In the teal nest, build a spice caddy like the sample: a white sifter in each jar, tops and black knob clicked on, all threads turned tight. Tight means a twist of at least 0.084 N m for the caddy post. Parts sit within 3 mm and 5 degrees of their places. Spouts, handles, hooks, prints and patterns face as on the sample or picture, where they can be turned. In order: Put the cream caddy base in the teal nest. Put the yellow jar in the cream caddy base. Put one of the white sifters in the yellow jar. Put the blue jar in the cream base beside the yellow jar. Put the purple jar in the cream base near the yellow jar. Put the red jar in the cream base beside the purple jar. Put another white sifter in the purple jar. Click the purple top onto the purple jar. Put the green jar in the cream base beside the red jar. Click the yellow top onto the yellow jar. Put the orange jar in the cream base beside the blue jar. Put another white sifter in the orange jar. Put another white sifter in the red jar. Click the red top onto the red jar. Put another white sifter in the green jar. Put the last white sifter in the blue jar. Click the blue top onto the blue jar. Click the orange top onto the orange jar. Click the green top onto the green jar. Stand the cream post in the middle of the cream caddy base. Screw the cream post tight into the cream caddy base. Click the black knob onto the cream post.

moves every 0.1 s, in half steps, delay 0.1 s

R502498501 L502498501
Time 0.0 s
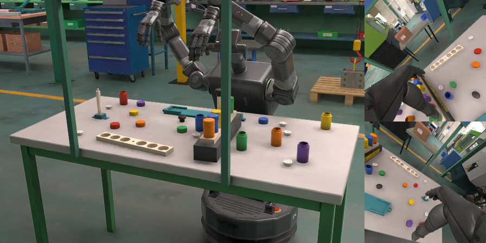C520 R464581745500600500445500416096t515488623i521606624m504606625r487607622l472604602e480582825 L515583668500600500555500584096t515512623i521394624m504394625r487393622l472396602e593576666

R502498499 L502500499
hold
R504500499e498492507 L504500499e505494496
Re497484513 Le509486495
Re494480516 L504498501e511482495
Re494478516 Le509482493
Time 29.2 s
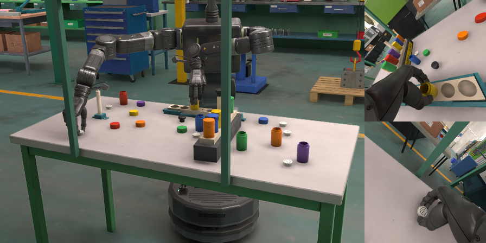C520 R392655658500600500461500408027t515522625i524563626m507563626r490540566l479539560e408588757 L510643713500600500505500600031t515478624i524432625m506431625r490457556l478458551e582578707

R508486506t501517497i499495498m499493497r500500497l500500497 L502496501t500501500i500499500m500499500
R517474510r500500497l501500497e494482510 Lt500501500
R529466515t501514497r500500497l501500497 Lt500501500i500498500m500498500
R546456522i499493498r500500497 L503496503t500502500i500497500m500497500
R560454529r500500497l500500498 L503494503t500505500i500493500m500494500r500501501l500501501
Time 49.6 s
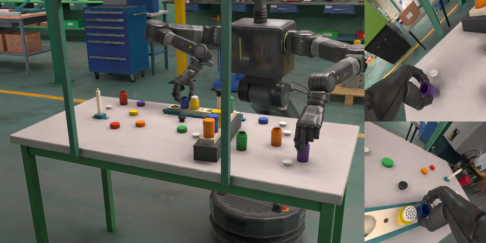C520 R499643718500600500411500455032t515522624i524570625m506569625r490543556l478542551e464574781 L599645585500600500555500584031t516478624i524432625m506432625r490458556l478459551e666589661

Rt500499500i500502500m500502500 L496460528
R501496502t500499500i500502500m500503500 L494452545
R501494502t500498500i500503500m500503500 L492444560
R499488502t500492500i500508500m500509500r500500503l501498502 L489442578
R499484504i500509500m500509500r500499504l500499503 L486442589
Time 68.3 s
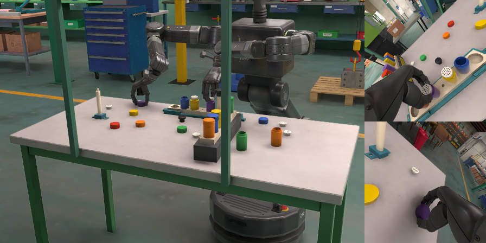C520 R445656752500600500408500539036t515518625i524568626m506569625r490540566l479539559e463581816 L527638705500600500555500584023t515475624i523438625m506436625r490457556l478458551e592579667

Rt502525494i499490497m500488496 L504518501
Rt502524494i499489497m500487496r500500497l501500497 Lt503468488
Rt502524494i498488497r500500497
Rt502525493m499486495l501501498
Rt502526493r500500497l500500498
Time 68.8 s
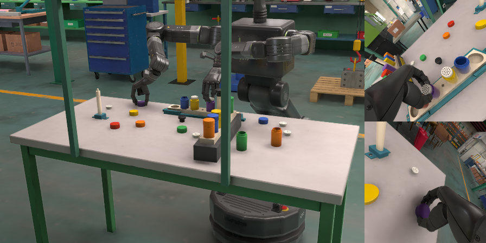C520 R445656752500600500408500539032t515521624i524567625m507568626r490540562l479540555e463581816 L527638705499600500554501584022t515474624i524439625m506437624r490457556l478458551e592579667

Rl500500498
Rt503527492i498487496r500501497l500500498
R499498498t503528492l500501498
Rm500485494r500501498
Rt502528491r500501499l500501499
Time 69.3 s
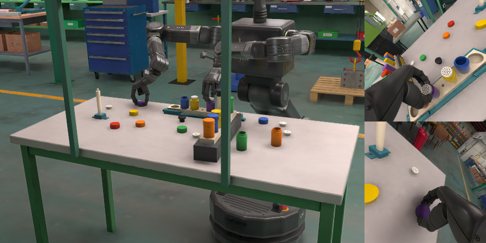C520 R445656752500600500408500539032t516521624i524567625m505568626r490541558l479540552e463581816 L527638705499600500554501584022t515474624i524439625m506437624r490457556l478458551e592579667

Rt502529491i498486496l500501499
hold
Rt502530491m500484494r499501499
Rt502531490i498485495 Lt504462485i497519493m499516493
Rm500484493r500501499 L504520499t505461483
L504522499i496519492m499517492
L504524499
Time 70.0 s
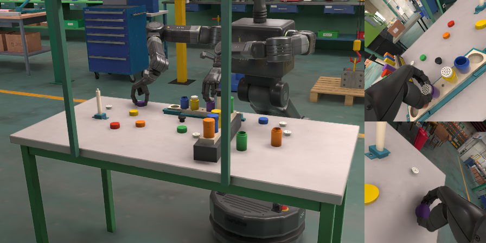C520 R445656752500600500408500539031t515521624i524567625m506568625r490542556l478542551e463581816 L527639705499600500554501584022t514474624i525439625m506437624r490457556l478458551e592579667

L504524499
R499500498 L504526499
L506528498
hold
hold
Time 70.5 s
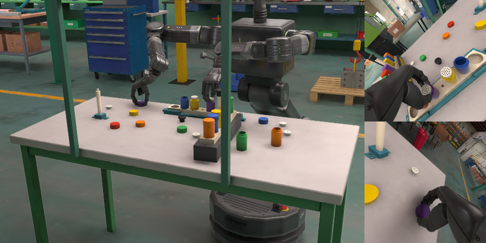C520 R445656752500600500408500539031t515521624i524567625m506567625r490543556l478542551e463581816 L527639705499600499555501584022t514475624i523439625m504437624r490457556l478458551e592580667

R501494498t503529491i498487496m500485494 L506510498t502479494i499510497m501508497
R505488496t502526493i498488497m500487495 L506496498t500501500i500501500m500501500
R510480493501496502500t502524493i498489497 L504494499i500499500m500499500
R516474489501494502500t502523494i498490497m499488496e500486500 Lt500501500
R525468487500492500500t502522494e499484498 Lt500501500i499498500m500498500
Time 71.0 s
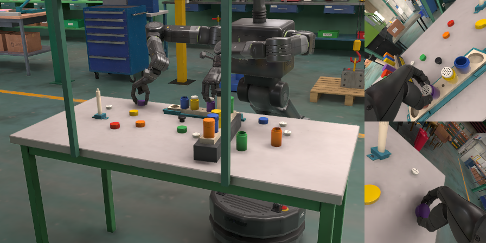C520 R446653751500600500407499537032t516521624i524567625m506568625r490543556l478542551e463581816 L527638705500600500555500584026t514478624i524438625m505436624r490457556l478458551e592579667

R533464484500488500500m500489496e501484496 L504494501t500502500i499498500m500498500e497492503
R542462480500484500500t501521495i499490498 L506490498t501506500i500489500m500490501r500501504l501502502e501484502
R548458472500482500500t501520495 L507484496t501507500i500487500m501488501l501503503e506486498
R557460467500480500500 L516480491500498500500t501505500i501490500m501492501r500502507l500502505e513490494
R562462464500476500500 L524474483500496500500t501501500m501497500
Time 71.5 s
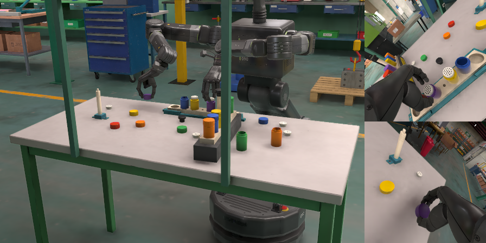C520 R454645747500600500404500527032t516521624i524568625m506568625r490543556l478542551e463577814 L528637705500600500555500584041t514483624i523428625m505426625r490458559l479460553e593577666

R568466462500474500500 L535468469501494502500m501499500r500499503l500500503
R572470461500472500500 L549470459500492500500i500499500r500500502
R575472458500470500500 L562472447500490500500r500500502l501500502
R575476458500470500500e502476448 L572478440500488500500e585484470
R577478457500472500500e503476443 L581486433500486500500l501500502
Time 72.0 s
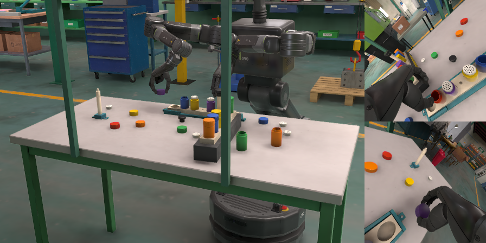C520 R473637736499600500400499502032t516521624i524567626m506568625r490543556l478542551e462572805 L539629695500600500549500587046t515484624i524423625m506423625r490459565l478461558e605574661

R575478458500472500500i498491497e506478440 L584494430500484500500r500501501
R575478456499470498500e512476438 L586500428500484500500l500500501
R575480456499470498500 L586504428500486500500
R577480457500470500500t501520496 L588506427499486498500
R577480457500470500500 L588506427499486498500
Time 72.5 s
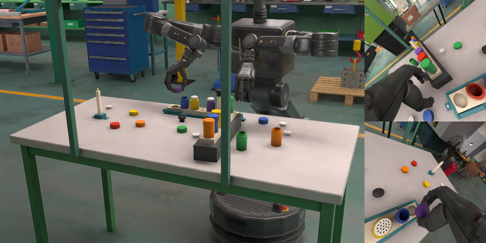C520 R492632725500600500403499476032t516521624i524568625m506568625r490543556l478542551e464566789 L560629677499600500537500593046t515484624i524423625m506423625r490460566l478461560e632574656

R575484458500470500500 L586510428500484500500
R575488458500472500500e525482433 L584512428500484500500e612518522
R573492458500472500500e527482434 L584516430499486498500e608514530
R570494460499472498500e529488440 L582518431498486501500e604516537
R564500463499474498500e528494444 L578526436498486501500
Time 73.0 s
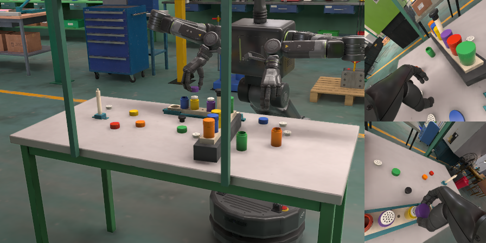C520 R511629714499600500412499452032t516520625i524567625m506568625r490543556l478542551e470561772 L582632659500600500525500597046t515484624i524423625m506423625r490460566l478461560e662579660

R559504467500476500500 L570534441500486500500
R550508471500480500500 L557542451499490498500
R542510478499484498500 L545546462499492498500
R531510485499486498500 L529544477498494501500
R522508490500490500500 L517538487
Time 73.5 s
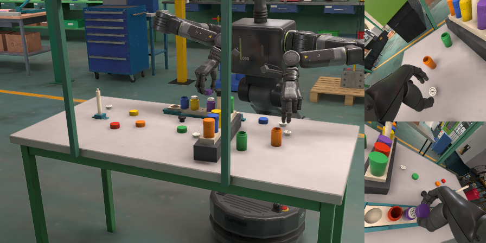C520 R525631706500600500422500437032t516520625i524567625m506568625r490543556l478542551e477561759 L598643645500600501515499599046t515484624i524423625m506423625r490460566l478461560e680584669

R515506494498494501500 L509530495
R510506497498496501500 L502520499
hold
R501500502 L499500502
hold
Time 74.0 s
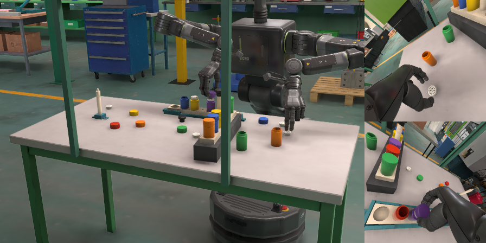C520 R528632705499600500425499433032t516520625i524567625m506568625r490543556l478542551e479562756 L599649644500600500514500599046t515484624i524423625m506423625r490460566l478461560e682586670

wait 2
L499498502
R497498505 L497498505
hold
L497496505
hold
